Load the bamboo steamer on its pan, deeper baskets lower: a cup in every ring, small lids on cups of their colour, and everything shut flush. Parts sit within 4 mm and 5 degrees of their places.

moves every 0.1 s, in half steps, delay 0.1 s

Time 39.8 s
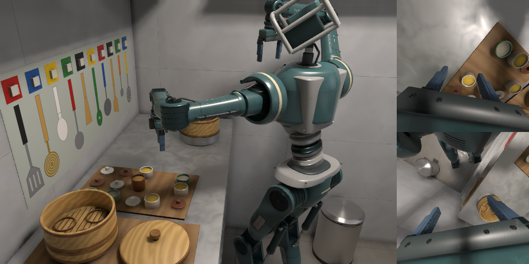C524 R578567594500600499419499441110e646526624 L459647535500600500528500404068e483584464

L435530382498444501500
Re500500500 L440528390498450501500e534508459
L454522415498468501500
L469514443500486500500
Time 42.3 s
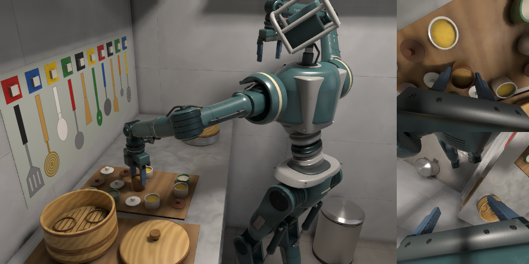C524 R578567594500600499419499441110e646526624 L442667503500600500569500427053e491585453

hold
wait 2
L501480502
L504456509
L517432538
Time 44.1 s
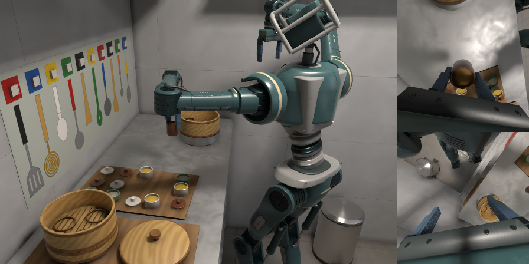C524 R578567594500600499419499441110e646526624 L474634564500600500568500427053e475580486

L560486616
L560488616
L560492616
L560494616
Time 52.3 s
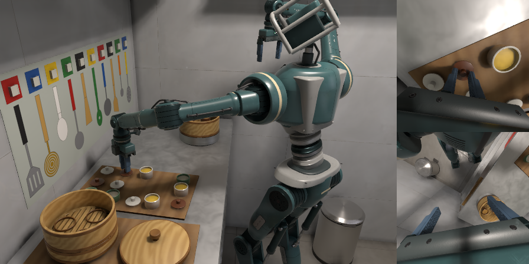C524 R578567594500600499419499441110e646526624 L423671529501600500568499427021e476590482

hold
hold
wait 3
L504480505e497486499
L510454515
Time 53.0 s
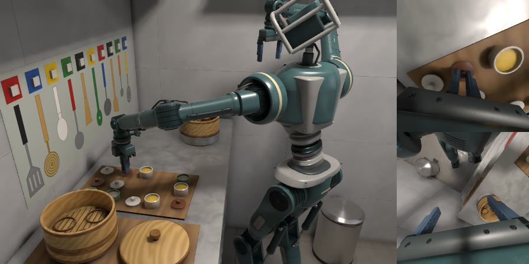C524 R578567594500600499419499441110e646526624 L423671529500600500568500427015e476591482

L527432543
L548428569
L561430592
L568436603
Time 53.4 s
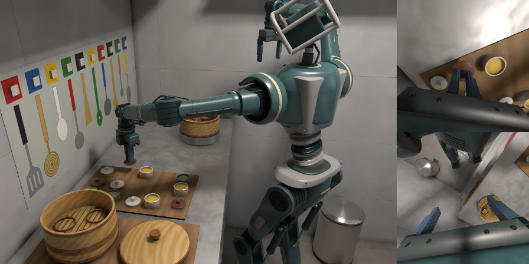C524 R578567594500600499419499441110e646526624 L429659537500600500568500427015e476587481

L572444607
L572450609
L573456611
L576460612e494482578
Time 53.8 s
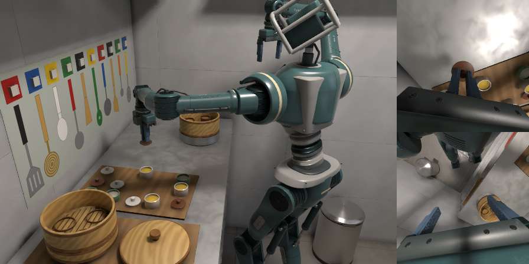C524 R578567594500600499419499441110e646526624 L442649556500600500568500427015e474584491

L576464612e497480587
L576468614501500502500e503480595
L576474614
L577476616
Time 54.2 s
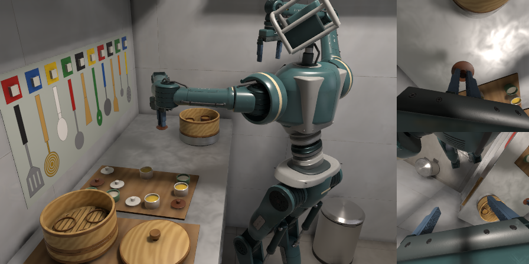C524 R578568594500600499419499441110e646526624 L460640583500600500568500427015e473580509

L577482616
L577488616
L574496613
L571502606
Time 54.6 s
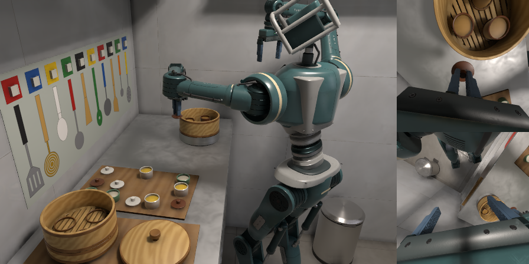C524 R578567594500600499419499441110e646526624 L476636607500600499568499427015e478579532

L555506582
L537506557
L517504528
hold
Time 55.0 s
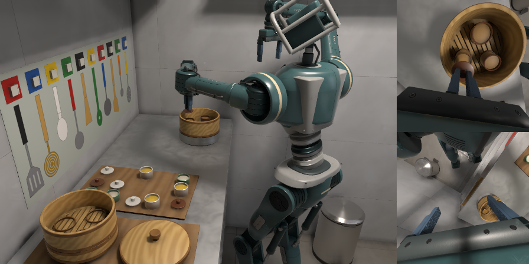C524 R578567594500600499419499441110e646526624 L487636623500600499568499427015e488580550

hold
hold
hold
L499522498
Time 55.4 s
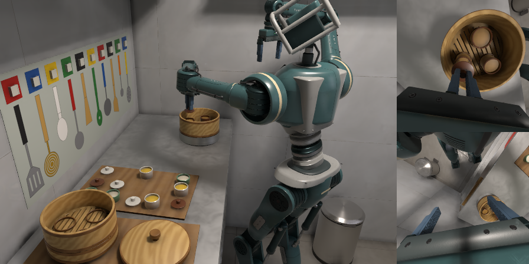C524 R578567594500600499419499441110e646526624 L489636626500600500568500427015e489580551

L499544496
L499552496
L499542498
L499532498
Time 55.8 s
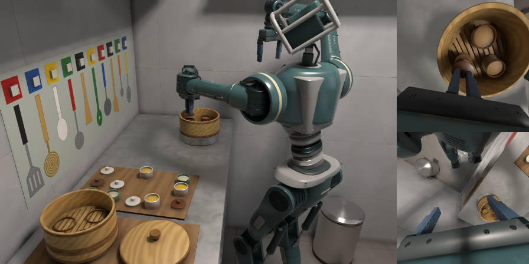C524 R578567594500600499419499441110e646526624 L488642625500600500568500427015e489584550

L500524500
L500514500
hold
hold
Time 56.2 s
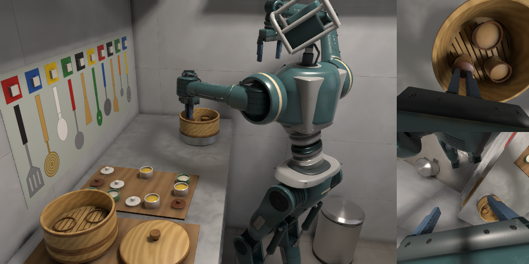C524 R578567594500600499419499441110e646526624 L488648625500600500568500427015e489586550

hold
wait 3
L502502499500500500510
hold
hold
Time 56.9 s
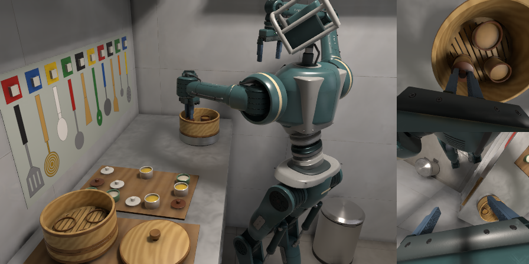C524 R578567594500600499419499441110e646526624 L488649625500600500568500427025e489586550

hold
L500488500
L498466501
L493452494500500500506
L483452479
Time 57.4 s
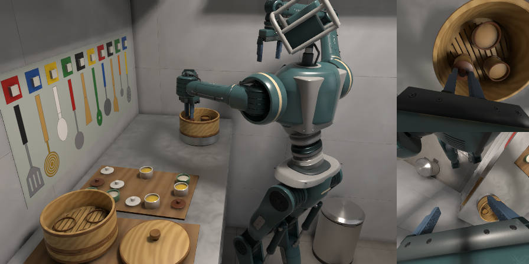C524 R578567594500600499419499441110e646526624 L488646625500600500568500427025e488585550

L463464454500504500500
L441480424498510501500
L426496404497514503500
L419506396497516503500
